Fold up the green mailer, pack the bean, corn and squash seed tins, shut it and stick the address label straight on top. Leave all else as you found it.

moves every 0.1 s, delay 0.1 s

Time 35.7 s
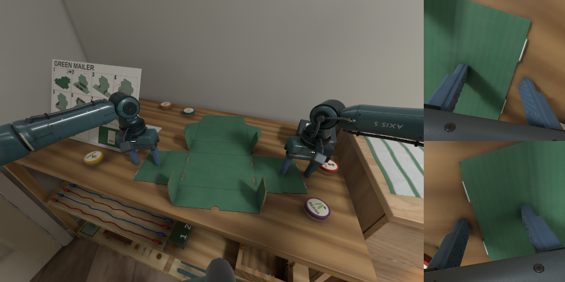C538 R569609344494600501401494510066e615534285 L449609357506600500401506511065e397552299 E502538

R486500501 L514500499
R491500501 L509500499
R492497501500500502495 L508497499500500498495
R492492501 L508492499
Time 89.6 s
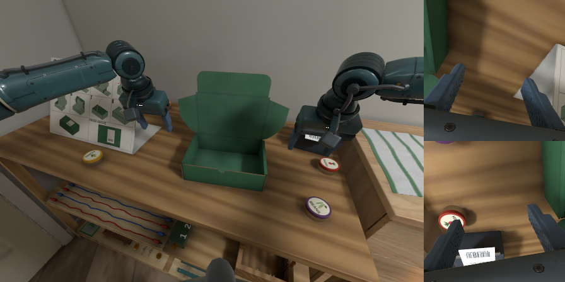C538 R567580337507596525405499530079e619515273 L461578364505596527402500520070e401534301 E502538

R502512470498517501500
R501511471498516501500
R501511471498516501500
R501512470498517501500
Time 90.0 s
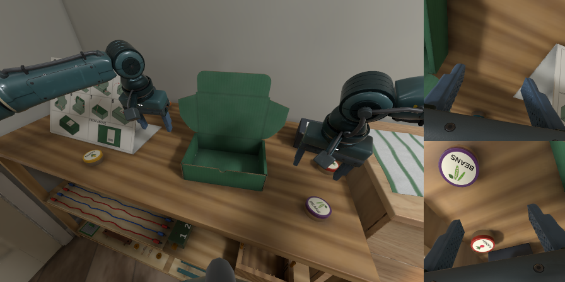C538 R568585324512597521415499553079e621515270 L461578364505596527402500520070e401534301 E502538

R501512470498517501500e507510495
R501510473498515501500e506511496
R500507483498510500500e503506499
hold
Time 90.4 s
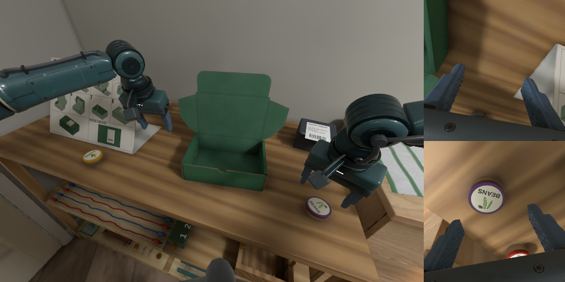C538 R568589311515598515431499573079e624519267 L461578364505596527402500520070e401534301 E502538

hold
hold
R502513501
R503526503
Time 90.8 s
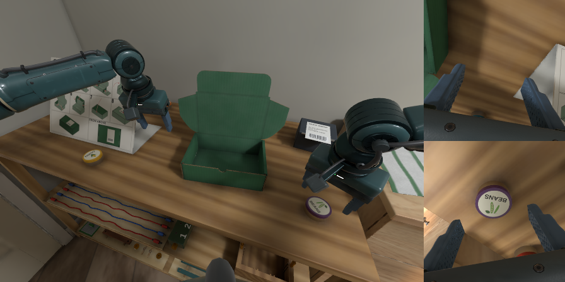C538 R568590310515598514434500575079e624519267 L461577364505596527402500520070e401534301 E502538

R504530504
R504527504e504519505
R503521503
R503516502
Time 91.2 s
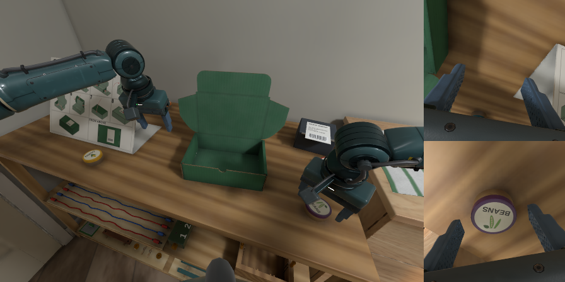C538 R569602311515598514434500575079e624525270 L461577364505596528402500520070e401534301 E502538

R501508501
hold
R500500500
R500500500500500500469
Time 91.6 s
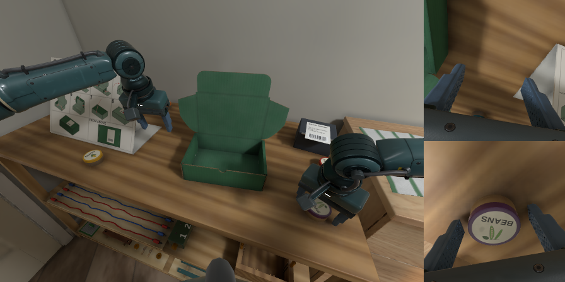C538 R570606312515598514433500575079e625528271 L461578364505596527402500520070e401534301 E502538

hold
hold
hold
hold
